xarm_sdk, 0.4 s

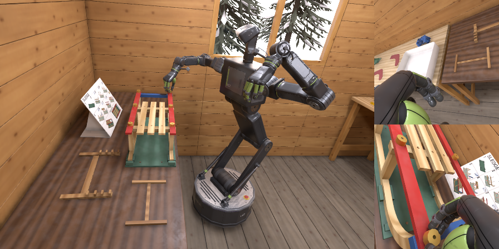R 349 -403 224, 1 -3 -100, 94 35 0, 19, tips 15 29 124, 24 63 125, 6 63 125, -10 43 56, -22 42 51. L 362 400 481, 1 1 -100, -99 -17 -1, 33, tips 16 -23 124, 24 -71 126, 7 -71 125, -10 -40 66, -21 -39 60. Base. Camera 1077 1041 831, -47 -74 -48, -87 50 7
right.set_servo_cartesian([349.3, -402.7, 224.1, -180.0, 1.5, 110.6])
right.set_gripper_position(169)
right.move_thumb(15.0, 28.8, 123.9)
right.move_index(24.3, 62.9, 124.9)
right.move_middle(6.1, 62.9, 125.0)
right.move_ring(-10.2, 42.6, 55.9)
right.move_little(-21.9, 41.9, 50.6)
left.set_servo_cartesian([362.0, 400.3, 480.8, -179.4, 0.2, -80.4])
left.set_gripper_position(288)
left.move_thumb(15.6, -23.2, 124.1)
left.move_index(23.8, -71.0, 125.5)
left.move_middle(6.6, -70.5, 125.1)
left.move_ring(-9.9, -40.4, 65.7)
left.move_little(-21.5, -38.6, 59.7)
base.move(0.0, 0.0, 0.0)

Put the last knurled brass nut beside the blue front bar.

right.set_servo_cartesian([348.4, -402.4, 221.2, -180.0, 1.8, 92.7])
right.set_gripper_position(35)
right.move_thumb(15.0, 41.8, 120.9)
right.move_index(22.3, 56.9, 123.9)
right.move_middle(6.0, 58.4, 123.4)
right.move_ring(-10.3, 42.8, 55.7)
right.move_little(-21.4, 41.4, 51.3)
left.set_servo_cartesian([361.9, 400.6, 480.7, -179.5, 0.2, -80.4])
left.set_gripper_position(290)
left.move_thumb(16.0, -23.4, 124.9)
left.move_index(23.8, -70.9, 125.5)
left.move_middle(6.2, -71.1, 125.8)
left.move_ring(-9.9, -40.6, 65.0)
left.move_little(-21.0, -39.1, 59.3)
base.move(0.1, 0.0, 0.0)
